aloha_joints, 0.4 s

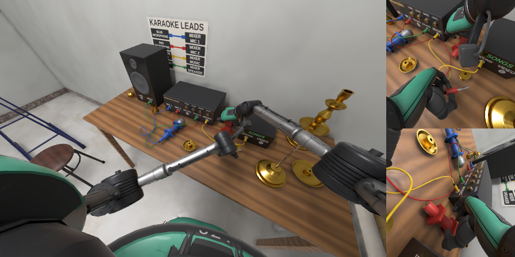R joints 66 14 -75 49 73 -44 -57, 646 -48 63, 37 -22 -90, 22 96 -15, 30, tips 16 15 107, 16 78 108, 7 44 74, -10 40 66, -22 39 59. L joints 28 10 -54 99 8 -85 108, 443 -74 72, 3 -57 -82, -72 -58 38, 3, tips 18 -33 107, 18 -58 108, 7 -45 63, -10 -43 56, -22 -42 51. Torso joints 320. Base. Head 14 45. Camera 102 20 595, 65 17 -74, 24 -97 -1
[0.493, 0.174, -0.938, 1.725, 0.132, -1.481, 1.891, 0.03, 0.018, -0.033, 0.107, 0.018, -0.058, 0.108, 0.007, -0.045, 0.063, -0.010, -0.043, 0.056, -0.022, -0.042, 0.051, 1.151, 0.248, -1.312, 0.864, 1.274, -0.762, -0.991, 0.32, 0.016, 0.015, 0.107, 0.016, 0.078, 0.108, 0.007, 0.044, 0.074, -0.010, 0.040, 0.066, -0.022, 0.039, 0.059, 0.320, 0.000, 0.000, 0.000, 0.244, 0.786]

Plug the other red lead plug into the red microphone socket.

[0.476, 0.149, -0.848, 1.697, 0.103, -1.548, 2.086, 0.00, 0.018, -0.038, 0.104, 0.019, -0.051, 0.105, 0.007, -0.045, 0.063, -0.010, -0.043, 0.056, -0.021, -0.042, 0.051, 1.152, 0.250, -1.312, 0.866, 1.273, -0.763, -0.989, 0.32, 0.015, 0.015, 0.108, 0.016, 0.078, 0.108, 0.007, 0.044, 0.073, -0.010, 0.040, 0.065, -0.021, 0.039, 0.059, 0.320, 0.000, 0.000, 0.000, 0.245, 0.785]
